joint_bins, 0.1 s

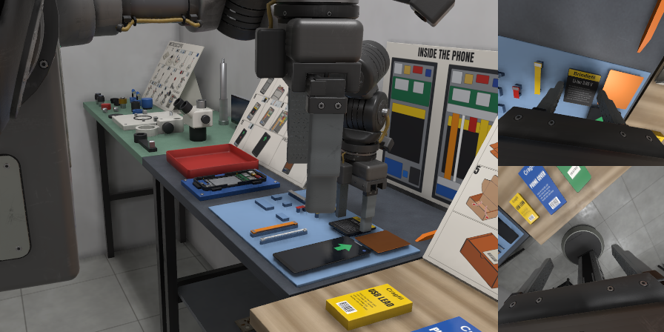R joints 162 5 -146 144 -16 23 -137, 318 -161 1061, 0 0 -100, -31 -95 0, 110. L joints 95 16 -126 68 -59 17 -28, 626 230 812, 0 0 -100, 12 -99 0, 63. Torso joints 699. Base. Camera 135 -508 1188, 34 89 -30, 94 -35 1

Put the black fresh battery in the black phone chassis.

128 128 128 128 128 128 128 255 128 128 128 129 128 127 129 147 128 128 128 128
